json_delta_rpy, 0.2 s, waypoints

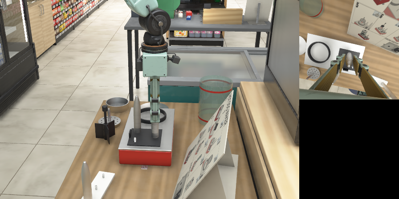R 365 -685 173, 1 0 -100, -100 -8 -1, 35. Camera -834 -767 774, 91 8 -41, 8 -100 -1

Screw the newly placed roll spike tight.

{"arm": {"position": {"x": -0.1, "y": -0.5, "z": 0.3}, "rotation": {"roll": -0.1, "pitch": 0.0, "yaw": 0.3}, "grip": 0.00}}
